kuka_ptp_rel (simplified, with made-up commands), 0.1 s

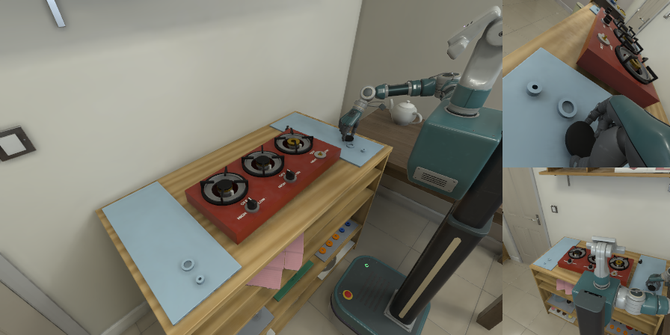R joints 79 77 -92 104 118 -58 -65, 448 -265 878, 0 0 -100, 19 98 0, 33, tips 15 13 124, 15 79 125, 6 44 73, -10 40 65, -21 39 59. Torso joints 661. Base. Camera 15 862 1558, 57 -55 -61, -72 -69 -4

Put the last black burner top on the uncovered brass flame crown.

PTP_REL {A1 0.34, A2 0.16, A3 0.30, A4 0.21, A5 0.02, A6 -0.50, A7 0.37}
GRIP(17.3)
SET_thumb({thumb_x -0.2, thumb_y 2.0, thumb_z -0.2})
SET_index({index_x 0.2, index_y -2.0, index_z -0.2})
SET_middle({middle_x 0.0, middle_y 0.1, middle_z -1.5})
SET_ring({ring_x 0.0, ring_y 0.0, ring_z -1.3})
SET_little({little_x 0.9, little_y -0.1, little_z -1.6})
